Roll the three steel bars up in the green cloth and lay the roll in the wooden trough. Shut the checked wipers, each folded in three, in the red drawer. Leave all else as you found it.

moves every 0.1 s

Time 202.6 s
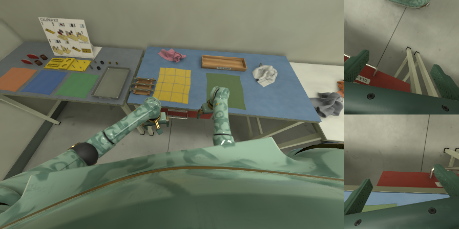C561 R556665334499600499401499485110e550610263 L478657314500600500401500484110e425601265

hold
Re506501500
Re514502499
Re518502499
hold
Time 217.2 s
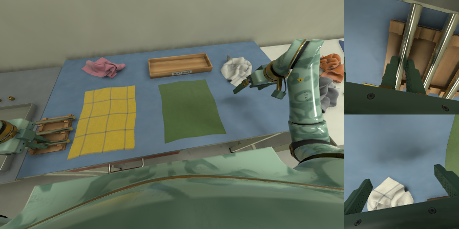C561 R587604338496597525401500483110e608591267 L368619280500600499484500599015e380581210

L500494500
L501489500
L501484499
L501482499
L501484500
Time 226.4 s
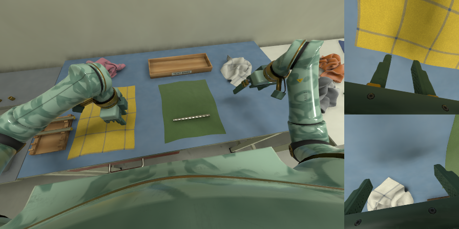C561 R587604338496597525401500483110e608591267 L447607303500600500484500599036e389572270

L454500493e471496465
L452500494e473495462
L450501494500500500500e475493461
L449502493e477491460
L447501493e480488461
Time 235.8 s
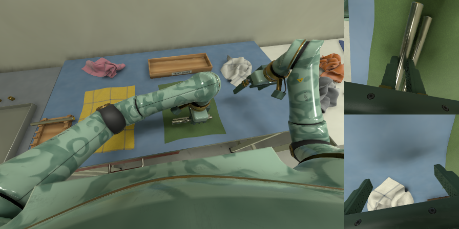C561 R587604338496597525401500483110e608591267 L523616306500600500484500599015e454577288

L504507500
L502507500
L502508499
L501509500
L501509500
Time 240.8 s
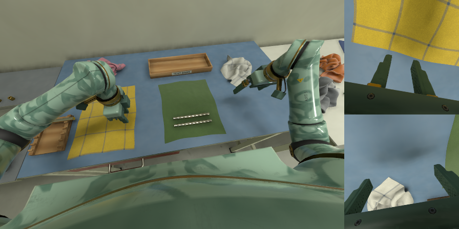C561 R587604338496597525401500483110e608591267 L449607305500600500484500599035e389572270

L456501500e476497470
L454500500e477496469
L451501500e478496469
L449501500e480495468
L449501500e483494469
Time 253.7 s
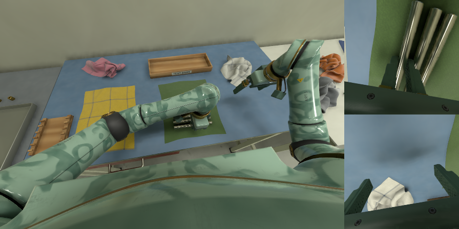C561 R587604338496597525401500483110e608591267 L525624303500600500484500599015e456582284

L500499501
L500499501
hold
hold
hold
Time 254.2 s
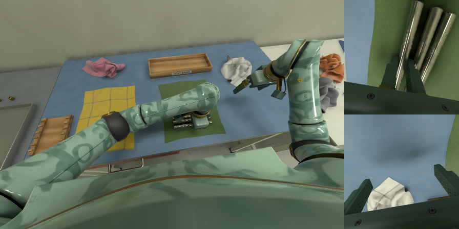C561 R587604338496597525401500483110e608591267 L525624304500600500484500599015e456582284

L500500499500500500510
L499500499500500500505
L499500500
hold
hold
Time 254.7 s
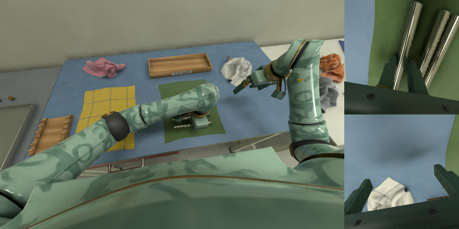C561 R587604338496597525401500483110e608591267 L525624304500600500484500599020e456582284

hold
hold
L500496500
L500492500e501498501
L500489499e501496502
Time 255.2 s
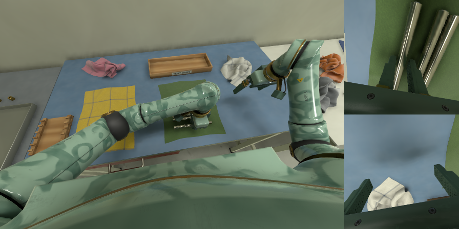C561 R587604338496597525401500483110e608591267 L525623304500600500484500599020e456582284

L499487499e500494505
L499486500
L499487500
L499489500
L499492500
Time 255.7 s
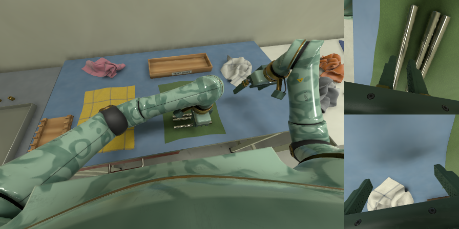C561 R587604338496597525401500483110e608591267 L524616303500600500484500599020e456578288

L498494499500499500500
L496495499500497500503
L493496499500495500500
L491496498501494499500
L489496498501492499500
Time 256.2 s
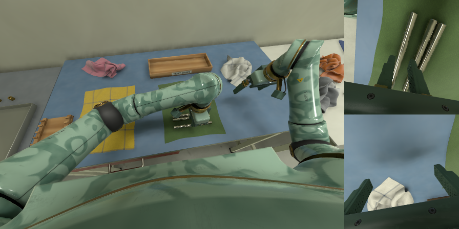C561 R587604338496597525401500483110e608591267 L522613303501600501477499597023e452576290

L487497498501490499500
L485497497502489499500e483501501
L483497497502487499503
L482497497502486499500
L480497497502485498500
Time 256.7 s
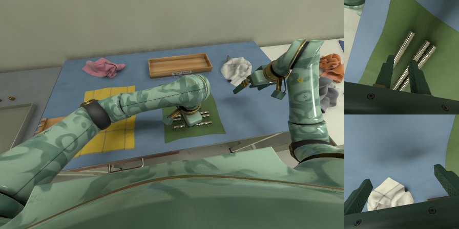C561 R587604338496597525401500483110e608591267 L513612302502600505456496590026e442575291

L479497497502484498500
L478497496502483499500
L477497496502483499500e477497499
L476497497502482498504
L476498496502482498500
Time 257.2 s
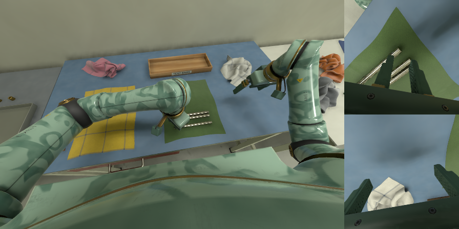C561 R587604338496597525401500483110e607591267 L501610300504599511429495570030e428574291

L475498496503482499500
L475498496503481499500
L475497496502481498500e476496496
L476498496502482498500e477497494
L476498497503482498503e478495494
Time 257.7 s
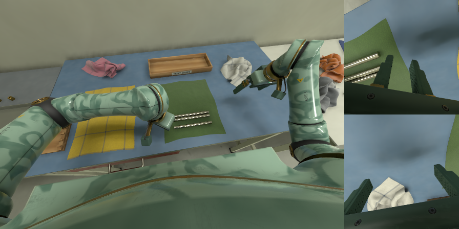C561 R587604338496597525401500483110e608591267 L488609298503599516410495544030e415570289

L477498497503483499500e479493494
L477499496502484499500e480493494
L479498497502484499500e481494494
L480498497502485498503
L481499497502486499500
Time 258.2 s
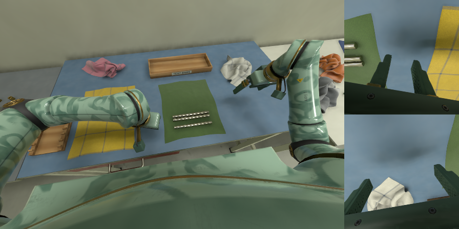C561 R587604338496597525401500483110e608591267 L476608297500598522401497513036e404567285

L483499497502487499500
L485499497501488499500
L486499498501490499500
L489499498501492499500
L491499498501493500504
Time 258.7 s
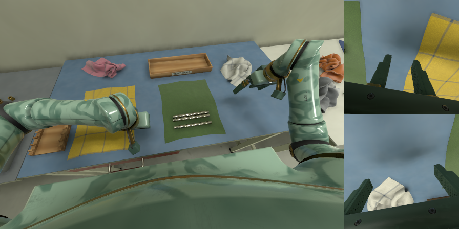C561 R587604338496597525401500483110e608591267 L467608295497597525401500489036e397565282

L494499499501495500500
L496500499
L498500499500499500500
hold
hold
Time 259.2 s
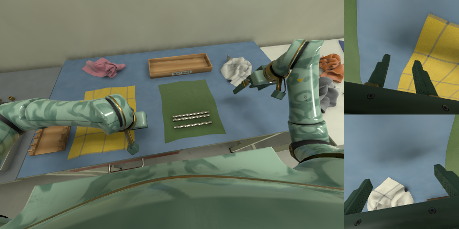C561 R587604338496597525401500483110e608591267 L465608295496597526401500484040e395564281

hold
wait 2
B499498500
B496492500
B492484501
B489477501
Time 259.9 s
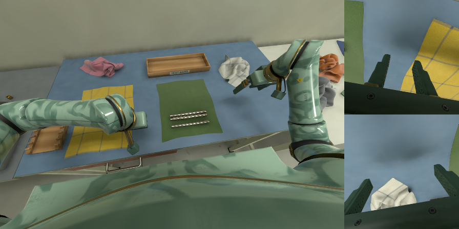C561 R587604338496597525401500483110e607591267 L465608295496597525401500484040e394564281

B486471501
B483466501
B482463501
B481462501
B482464501
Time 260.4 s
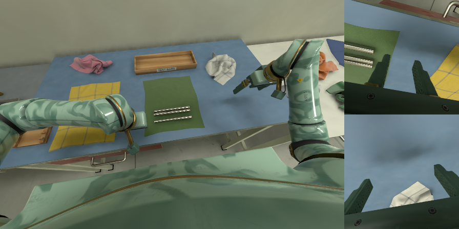C561 R587604338496597525401500483110e605591268 L465608295496597525401500484040e393564282

B484467501
B486472501
B489478501
B493486500
B497494500
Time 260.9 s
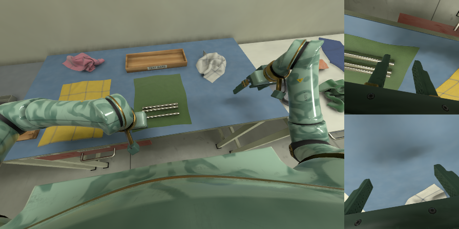C561 R587605338496597525401500483110e607591267 L465608295495597526401500484040e394564281

hold
hold
hold
hold
hold
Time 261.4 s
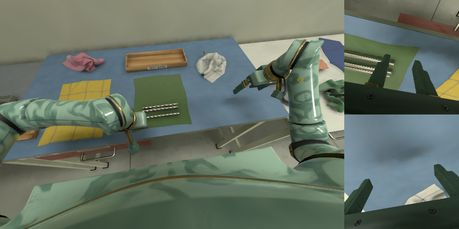C561 R587604338496597525401500483110e607591267 L465608295496597525401500484040e395564281

hold
R492501496500500500492 L499501500
R483503492500500500484e491508499 L499502501
R474504488 L499503501
R468505486500500500493 L498503501
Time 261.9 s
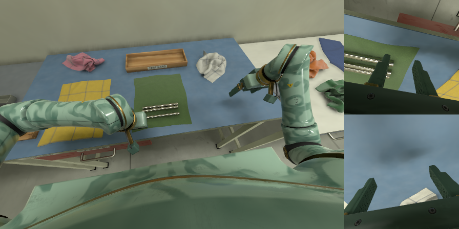C561 R580606335496597525401500483094e605594266 L464609295496597525401500484040e395565280

R463506483 L498504502
R458507481500500501492 L498505502
R454508479500501501500 L497506502
R453508478500501500492 L497506502
R451508478e488504507 L497506502
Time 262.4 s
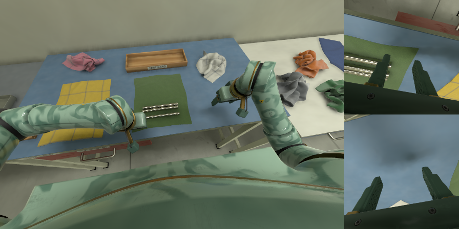C561 R557610324497597526401501484071e598598267 L463612297496597525401500484040e394567278

R451508478500500501492e486503511 L498506503
R452508479e483504513 L498505503500501500500
R454508480500500501493e483502517 L498505502
R457507481e483499519 L497505502
R461507482499500501492e482498519 L497505502
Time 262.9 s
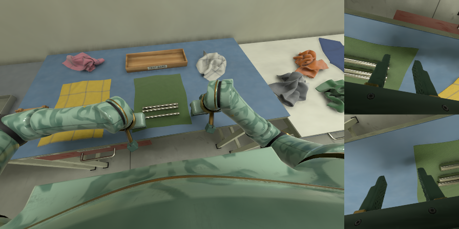C561 R531614313497596526401501485056e590599275 L462615298496597525401500485040e393569275

R467506485e482498517 L498504501
R472504488500500501492e484499513 L499503501
R480503492e487500508 L500502501
R488502495 L500501500
R495501497
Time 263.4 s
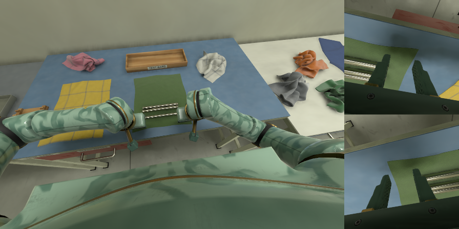C561 R517617307496597526401500485040e582598282 L461617299496597525401500484040e392571274

hold
hold
hold
hold
R500499500
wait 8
R506496504502498499500
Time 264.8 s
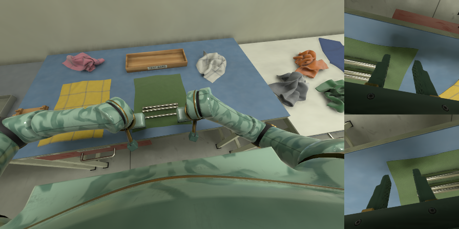C561 R517617307496596526401500484040e582598282 L461617299496597525401500484040e392571274

R513493511504496499500
R520491517505495499500
R525489521507494498500e515501488
R529487524508493497500
R532486527509493497500e513505480
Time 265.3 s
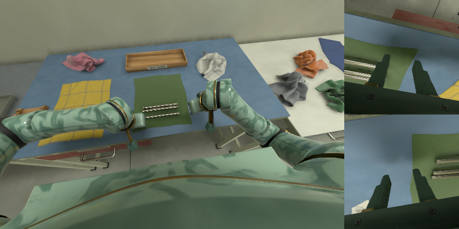C561 R530611319495593537404506474040e589598277 L461617299496597525401500484040e392571274

R533486529510492497500e508508476
R534485529510492497500e504509477
R533485528510493497500e500508480
R531487526509493497500
R527488523508494497500
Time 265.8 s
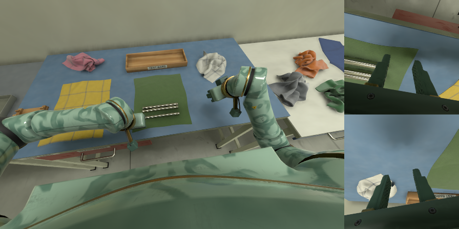C561 R548603334493585551409515461040e591602266 L461617299496597525401500485040e392571274

R522490520507495498500e491507491
R516492514505496499500e486508493
R510495508503498499500e490506496
R505498504
hold
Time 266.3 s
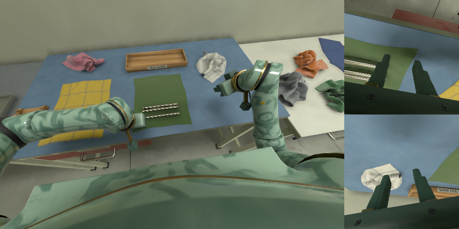C561 R555600340491582556411519458040e588604264 L461617299496597525401500484040e392571274

R500499500501500500500
hold
hold
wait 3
R499501500
hold
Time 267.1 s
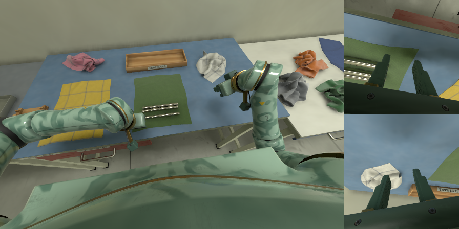C561 R554600340491582557411520458040e587605263 L461617299496597525401500484040e392571274

hold
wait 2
R502499501501499498500
R503498503503498495500
R505497506505497493500
R507496508506495490500
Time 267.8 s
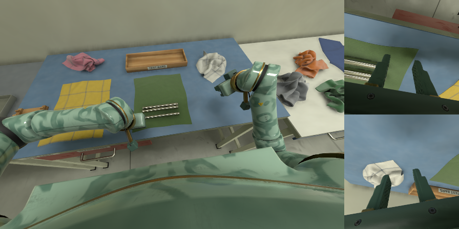C561 R556600342496579561415529456040e588604263 L461617299496597525401500484040e392571274

R508495510508493487500
R509492512510492483500
R509490514512491480500
R509487516513489477500
R508483516514487474500e505499496
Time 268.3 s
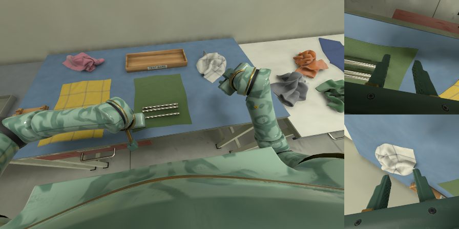C561 R561595350510563577442566452040e591603262 L461617299496597525401500484040e392571274

R505479515515486470500e505499495
R501476514517485467500e507498494
R496473513518484464500e508498494
R490471511518483461500e509497494
R483469507519483458500e510496494
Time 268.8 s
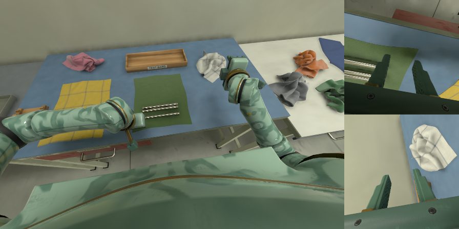C561 R559580357514526596514595472040e595602260 L461617299496597525401500484040e392571274

R474468502521482455500e510496493
R465469496522481453500e511496493
R457471489524481452500e511495494
R450474482526481452500e511494495
R445476475529481454500e511494498
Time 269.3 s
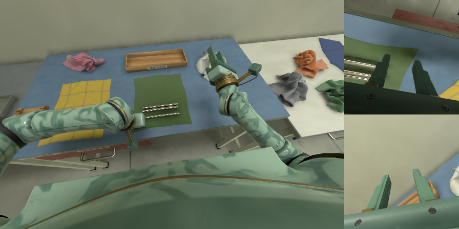C561 R536565352480481596585546526040e600600257 L461617299496597525401500484040e392571274

R441478468532481456500e509494501
R439482463534481459500e507494505
R440484459536480462500e506494510
R444487457537479465500e504494515
R449493458536479468500e501493519
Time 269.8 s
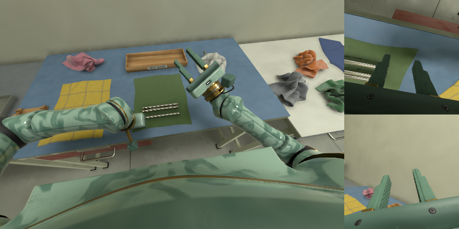C561 R504556331428462558569453555040e603596261 L461617299496597525401500484040e392571274

R455500461535479468500e499493523
R462508467534481468500e497492525
R470517475532484467500e496491528
R478524484530486466500e496489529
R488531497528490465500e496487528
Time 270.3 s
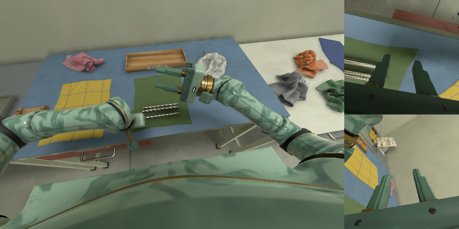C561 R487565317401497515506402521040e602592275 L461617299496597525401500484040e392571274

R498533508527493465500e497485527
R507534517525497465500e497484526
R514532523523500465500e497484525
R520528526520501466500e497482523
R525523525516502467500e498481522
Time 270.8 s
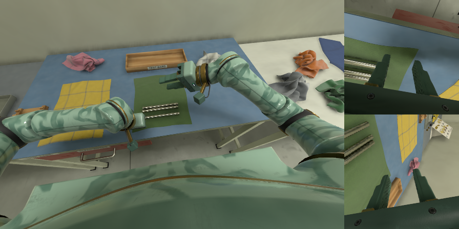C561 R492581326414547520450415482040e600584288 L461617299496597525401500484040e392571274

R528519520513503469500e500480520
R529517512509504471500e501479518
R530517503505504473500
R530517493501503475500
R531518485498502476500e505477513
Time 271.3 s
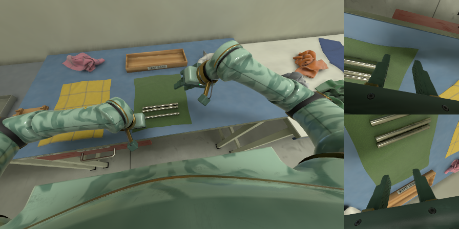C561 R510592330454583532411460476040e602573297 L461617299496597525401500484040e392571274

R532518480496502478500e506477511
R531517478495503481500e506480507
R529514479495503483500e505482505
R527511481496502485500e505485504
R523509483496502488500e504488503
